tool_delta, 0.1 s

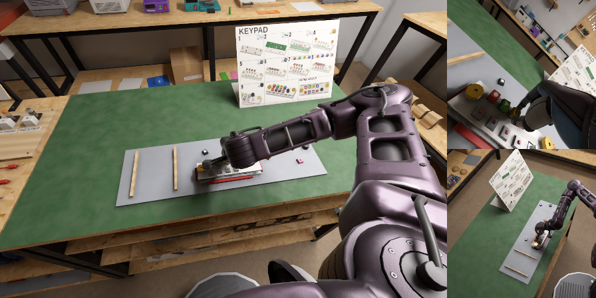R 9 502 360, 0 100 6, -17 -6 98, 5, tips 12 26 105, 14 50 106, 5 38 54, -8 35 48, -18 34 44. Base. Head -24 52. Camera 557, 0 78 62, 100 0 0

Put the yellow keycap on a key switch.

R499500506500500500495t503521493i503479491m500500499r500501499l500501499 B500500500 E501500
